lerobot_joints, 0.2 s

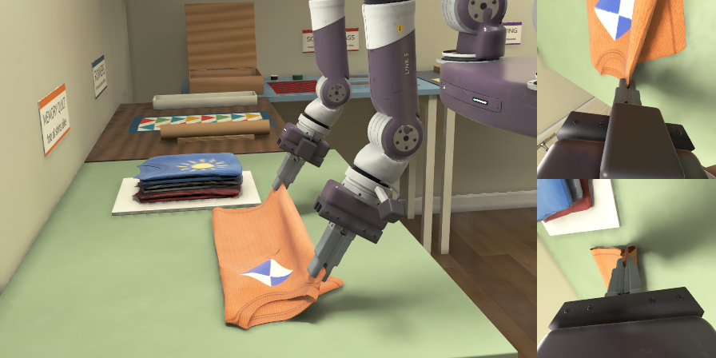R joints 3 39 42 104 0 -34 -92, 451 -206 62, 50 -2 -86, -86 -1 -50, 4. L joints 6 41 37 106 0 -35 -96, 453 232 63, 51 5 -86, -86 2 -51, 4. Torso joints 809. Base. Camera 620 1111 456, -11 -96 -27, -99 12 -3
{"right_j1.pos": 2.6, "right_j2.pos": 38.7, "right_j3.pos": 41.6, "right_j4.pos": 103.7, "right_j5.pos": -0.1, "right_j6.pos": -34.4, "right_j7.pos": -92.4, "right_grip.pos": 5, "left_j1.pos": 6.4, "left_j2.pos": 41.4, "left_j3.pos": 37.1, "left_j4.pos": 106.1, "left_j5.pos": -0.4, "left_j6.pos": -35.3, "left_j7.pos": -96.1, "left_grip.pos": 4, "t1.pos": 808.6, "forward.pos": 0.0, "left.pos": 0.0, "turn_left.pos": 0.0}

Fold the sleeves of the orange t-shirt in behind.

{"right_j1.pos": 2.4, "right_j2.pos": 40.2, "right_j3.pos": 44.2, "right_j4.pos": 103.8, "right_j5.pos": 0.6, "right_j6.pos": -39.9, "right_j7.pos": -92.5, "right_grip.pos": 0, "left_j1.pos": 6.5, "left_j2.pos": 42.9, "left_j3.pos": 39.9, "left_j4.pos": 106.2, "left_j5.pos": 0.0, "left_j6.pos": -41.1, "left_j7.pos": -96.8, "left_grip.pos": 2, "t1.pos": 808.6, "forward.pos": 0.0, "left.pos": 0.0, "turn_left.pos": 0.0}
